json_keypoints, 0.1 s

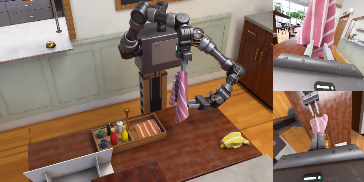R 511 -66 458, 0 0 -100, 99 -11 0, 2. L 506 -14 186, -1 -99 17, -100 1 0, 32. Base. Camera 1726 -731 1272, -78 25 -57, 33 94 -4
{"right": {"points": [511.5, -65.9, 577.8, 500.6, -64.6, 457.8, 522.2, -67.1, 457.8]}, "left": {"points": [506.7, 104.4, 165.6, 480.3, -13.7, 186.1, 531.9, -14.0, 186.2]}, "base": [0.0, 0.0, 0.000]}

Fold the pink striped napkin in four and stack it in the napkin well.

{"right": {"points": [511.5, -65.9, 577.8, 499.5, -64.5, 457.9, 523.2, -67.2, 457.8]}, "left": {"points": [506.8, 96.4, 165.7, 480.5, -21.7, 186.0, 532.1, -21.9, 186.0]}}
